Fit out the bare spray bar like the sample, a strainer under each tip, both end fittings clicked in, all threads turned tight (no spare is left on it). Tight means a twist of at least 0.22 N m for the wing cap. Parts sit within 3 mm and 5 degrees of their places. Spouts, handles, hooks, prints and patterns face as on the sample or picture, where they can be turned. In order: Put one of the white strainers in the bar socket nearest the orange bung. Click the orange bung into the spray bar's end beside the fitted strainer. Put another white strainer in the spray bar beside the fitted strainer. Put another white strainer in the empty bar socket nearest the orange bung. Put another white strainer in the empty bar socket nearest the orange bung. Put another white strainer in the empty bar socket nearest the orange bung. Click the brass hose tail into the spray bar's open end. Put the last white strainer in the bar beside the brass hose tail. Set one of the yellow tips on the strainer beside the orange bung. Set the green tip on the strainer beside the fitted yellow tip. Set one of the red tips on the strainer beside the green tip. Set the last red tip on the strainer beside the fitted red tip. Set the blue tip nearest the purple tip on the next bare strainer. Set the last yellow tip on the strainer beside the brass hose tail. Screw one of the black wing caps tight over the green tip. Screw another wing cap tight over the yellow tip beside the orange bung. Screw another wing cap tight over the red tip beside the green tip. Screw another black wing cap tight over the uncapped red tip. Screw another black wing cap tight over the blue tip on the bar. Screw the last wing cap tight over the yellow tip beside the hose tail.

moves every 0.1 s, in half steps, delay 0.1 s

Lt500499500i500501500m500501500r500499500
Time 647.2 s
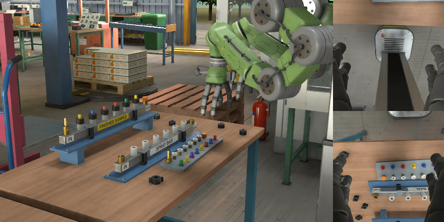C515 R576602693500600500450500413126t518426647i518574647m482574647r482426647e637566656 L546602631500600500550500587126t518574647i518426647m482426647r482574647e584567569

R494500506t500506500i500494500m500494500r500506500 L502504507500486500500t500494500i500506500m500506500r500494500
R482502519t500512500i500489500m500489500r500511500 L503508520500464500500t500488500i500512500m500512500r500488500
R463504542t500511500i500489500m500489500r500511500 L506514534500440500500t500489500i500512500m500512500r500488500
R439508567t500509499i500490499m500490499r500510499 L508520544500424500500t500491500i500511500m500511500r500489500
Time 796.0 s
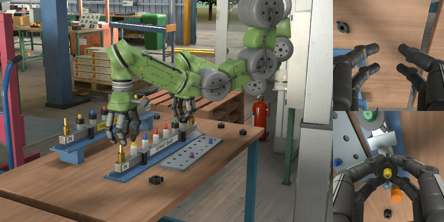C515 R521636723500600501428499569005t519489645i518510645m482508646r482489646e594594709 L470611573500600500450500413028t518522647i518478646m482478647r482522647e538574599

hold
Ri500487494m500484492
Rt499506498i500491497m500489495r500510496
R503500498t499500500i500500499m500499498r500502499
R503498498t499496501i500505501m500506500r500496501
R503496498500498500500t499495501i500506501m500507500r500495501
R503484498500488500500t499495501i500505501m500506500r500495501
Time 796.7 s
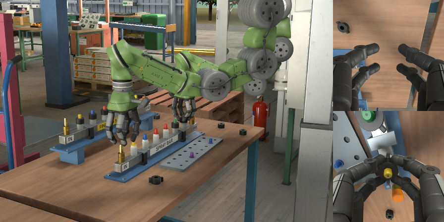C515 R521636723500600500429500570009t519488646i518512646m482511646r482488646e594594709 L470611573500600500450500413028t518522647i518478646m482478647r482522647e538574599

R502474499500474500500i500504501m500505500r500495501
R501472502500446500500t500499500m500503500r500498500
R502476503500418500500t500501500i500500501m500500501r500501500
R503486500500396500500i500499500m500499500r500501500
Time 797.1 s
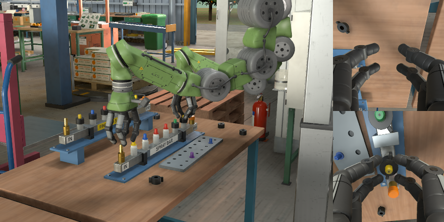C515 R521632722500600500416500554018t518483647i518517647m482518646r482483647e594593709 L470611573500600500450500413028t518522647i518478646m482478647r482522647e538574598

R503494500500386500500m500498500
R503500500502380499500
R501500502502378499500
R501500502500378500500
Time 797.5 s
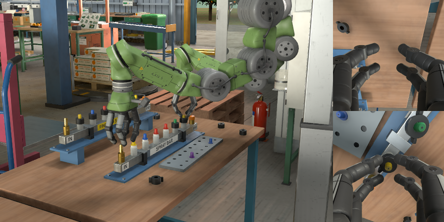C515 R521630722500600500403500477016t518484647i518516647m482517647r482484647e594589709 L470611573500600500450500413028t518522647i518478646m482478647r482522647e538574598

R503498500500378500500
R503498500500378500500
R503500500500378500500
R503500500500378500500
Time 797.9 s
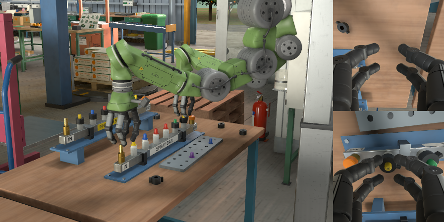C515 R521630722500600500456500410016t518484647i518516647m482516647r482484647e595586709 L470611573500600500450500413028t518522647i518478646m482478647r482522647e538574599

R501498502501378502500
R501498502501378502500
R503498500500378500500
R504500502500380500500
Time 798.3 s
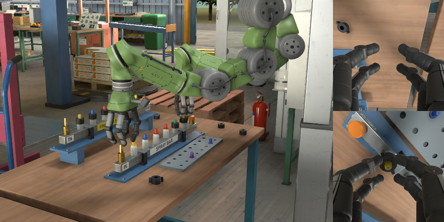C515 R521630722500600500552500415016t518484647i518516647m482516647r482484647e596582709 L470611573500600500450500413028t518522647i518478646m482478647r482522647e538574599

R501500502500378500500
R503500500500378500500
R503498500501380502500
R504498502501378502500
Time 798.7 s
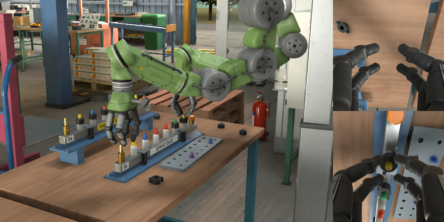C515 R521630722500600500599500486016t518484647i518516647m482516647r482484647e596579708 L470611573500600500450500413028t518522647i518478646m482478647r482522647e538574599

R503498500500382500500
R503500500500396500500
R501504502501418502500
R501522502501452502500
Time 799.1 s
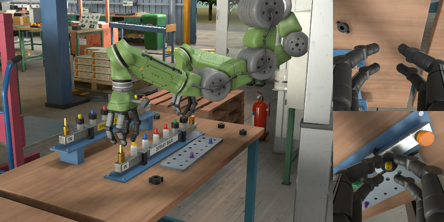C515 R521630722500600500579500561016t518484647i518516647m482516647r482484647e597576708 L470611573500600500450500413028t518522647i518478646m482478647r482522647e538574599

R503536500500488500500
R503530500500522500500
R503514500500550500500
R503504500498580501500
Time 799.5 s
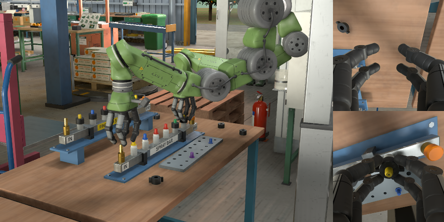C515 R521636722500600500578500563016t518484647i518516647m482516647r482484647e597578708 L470611573500600500450500413028t518522647i518478646m482478647r482522647e538574599

R503502500498606501500
R503500500500616500500
R503500500500618500500
R503500500500618500500
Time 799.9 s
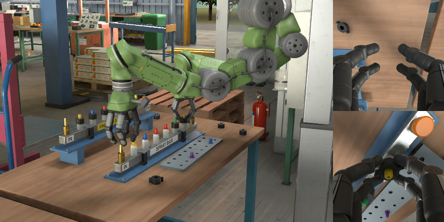C515 R521637722500600500600500504016t518484647i518516647m482516647r482484647e597581708 L470611573500600500450500413028t518522647i518478646m482478647r482522647e538574599

R503498500500618500500
R502498499498618501500
R503500500498618501500
R503500500500618500500
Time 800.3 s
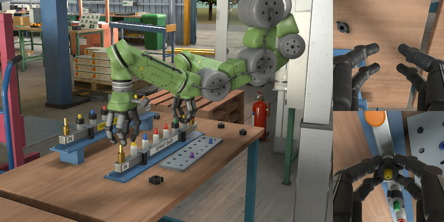C515 R521637722500600500568500427015t518484647i518515646m482516647r482484647e596585708 L470611573500600500450500413028t518522647i518478646m482478647r482522647e538574599

R503500500500618500500i500501500
R503500500500618500500
R500498500498618501500
R501498502498618501500
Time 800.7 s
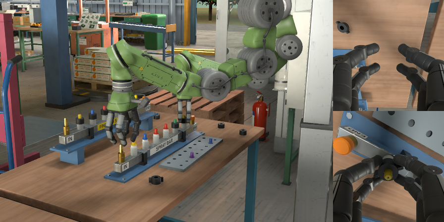C515 R521637722500600500490500401016t518484647i518515646m482516647r482484647e596588708 L470611573500600500450500413028t518522647i518478646m482478647r482522647e538574599

R503498500498620501500
R503500500500618500500i500501501
R503500500500618500500r500501499
R503500500498618501500
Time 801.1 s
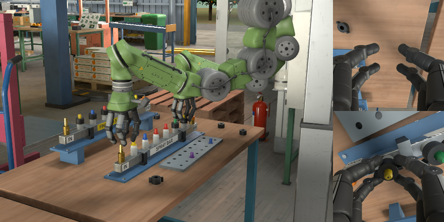C515 R521637722500600501412500452017t518484647i518516647m482516647r482484647e595591709 L470611573500600500450500413028t518522647i518478646m482478647r482522647e538574599

R503500500498618501500
R503498500498618501500i500499499
R503498500500614500500
R503498500500594500500
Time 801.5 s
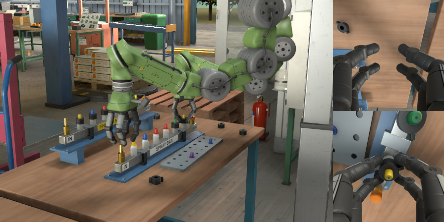C515 R521637722500600500406500535016t518484647i518516647m482516647r482485646e595594709 L470611573500600500450500413028t518522647i518478646m482478647r482522647e538574599

R502496499498564501500
R503484500498512501500r500500501
R503472500500458500500
R503470500502416499500
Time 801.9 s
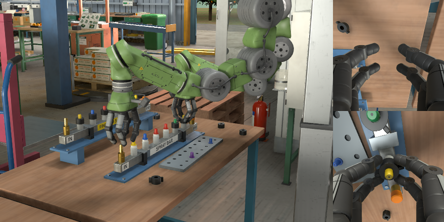C515 R521636722499600500423500564016t518484647i518516646m482516647r482484646e594594709 L470611573500600500450500413028t518522647i518478646m482478647r482522647e538574599

R501474502502390499500
R501484502500380500500
R503494500500378500500
R503500500500378500500
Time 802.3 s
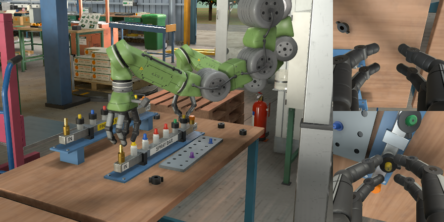C515 R521630722500600500401500487016t518484647i518516646m482516647r482484647e594590709 L470611573500600500450500413028t518522647i518478646m482478647r482522647e538574599

R503500500502378499500
R501500502502378499500
R501498502500378500500
R503500500500378500500
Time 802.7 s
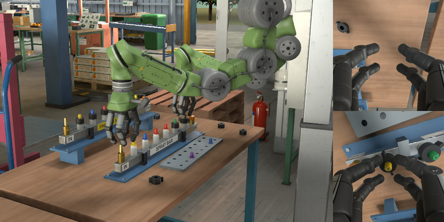C515 R521631722500600500439500421016t518484647i518516646m482516647r482485647e594587709 L470611573500600500450500413028t518522647i518478646m482478647r482522647e538574599

R503500500500378500500
R503500500500378500500
R502498503500378500500
R503498500501378502500
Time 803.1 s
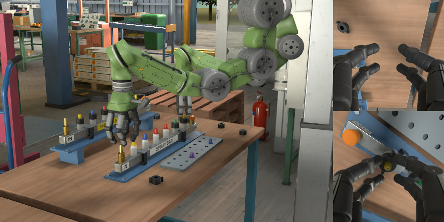C515 R521631722500600500523500403016t518484647i518516646m482516647r482485647e595584709 L470611573500600500450500413028t518522647i518478646m482478647r482522647e538574599

R503498500501378502500
R503498500500378500500
R503500500500378500500
R501500502501378502500
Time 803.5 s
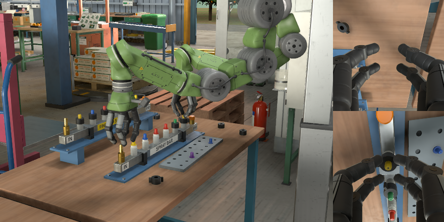C515 R521631722500600500590500456016t518484647i518516646m482516647r482485647e596581709 L470611573500600500450500413028t518522647i518478646m482478647r482522647e538574599

R502500503501378502500
R503498500500378500500
R503498500502382499500
R501498502501396502500
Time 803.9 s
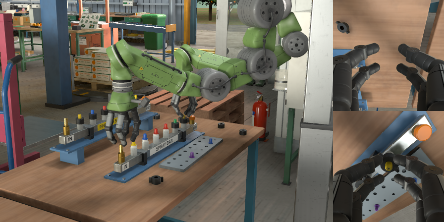C515 R521631722500600500586500552016t518484647i518516646m482516647r482485647e596576708 L470611573500600500450500413028t518522647i518478646m482478647r482522647e538574599

R503504500500418500500
R503522500500452500500
R503536500
R501526502
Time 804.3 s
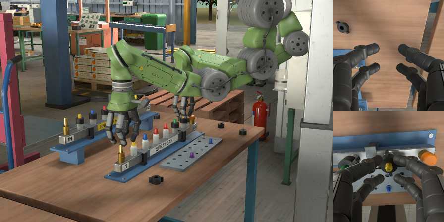C515 R521633722500600500552500586016t518484647i518516646m482516647r482485647e597576708 L470611573500600500450500413028t518522647i518478646m482478647r482522647e538574599

hold
R503500500
hold
hold
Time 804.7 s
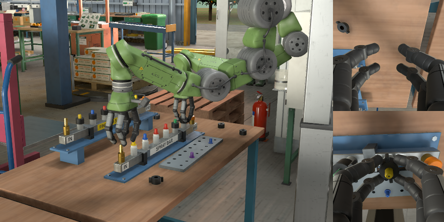C515 R521636722500600500551500586016t518484647i518516646m482516647r482485647e597577708 L470611573500600500450500413028t518522647i518478646m482478647r482522647e538574599

hold
R503502500500522500500t500505500i500501501m500495500r500506500
R503504500500548500500i500501500
R503504500498578501500t500505500m500495500r500506500
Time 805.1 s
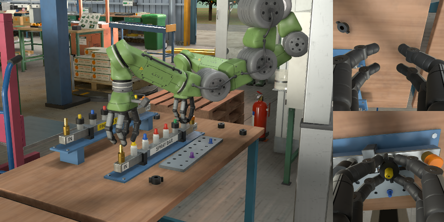C515 R521636722500600500560500580014t518486647i518517647m482515647r482487647e597577708 L470611573500600500450500413028t518522647i518478646m482478647r482522647e538574599

R503502500498600501500t500502499i500496499m500495498r500504498
R504502502500610500500t500506497i500489496m500489495r500510495
R504502502500612500500t500510495i500483494m500483492r500516492
R503502500500612500500t500511495m500483493r500517492
